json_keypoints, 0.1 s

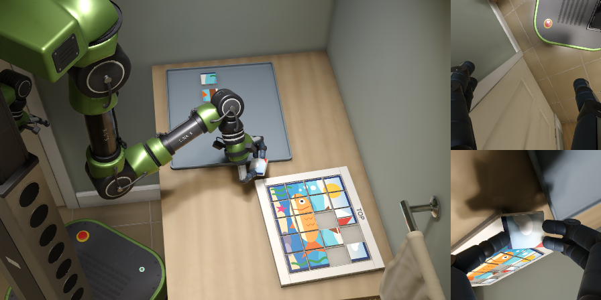R 364 -465 861, 34 -35 -87, 93 23 27, 38, tips 0 -28 129, 12 27 131, -12 27 131. L 156 226 763, 21 1 -98, -98 -5 -21, 126, tips 0 75 145, 12 -74 147, -12 -74 147. Base. Camera -559 -908 2253, 53 31 -79, 51 -86 0
{"right": {"points": [323.9, -423.6, 965.6, 337.5, -472.1, 852.9, 391.4, -458.6, 868.3], "thumb": [0.0, -27.5, 129.1], "index": [11.5, 27.3, 130.7], "middle": [-11.5, 27.3, 130.7]}, "left": {"points": [131.1, 224.4, 880.8, 84.9, 222.2, 748.1, 227.6, 229.6, 778.8], "thumb": [0.0, 75.2, 145.4], "index": [11.5, -74.1, 146.5], "middle": [-11.5, -74.1, 146.5]}, "base": [0.0, 0.0, 0.000]}

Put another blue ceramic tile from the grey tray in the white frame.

{"right": {"points": [308.1, -462.5, 958.4, 338.4, -507.3, 849.2, 371.7, -521.1, 872.5], "thumb": [0.0, -21.4, 127.6], "index": [11.5, 22.5, 129.3], "middle": [-11.5, 22.5, 129.3]}, "left": {"points": [131.2, 224.5, 880.8, 84.9, 222.3, 748.1, 227.6, 229.7, 778.7]}}
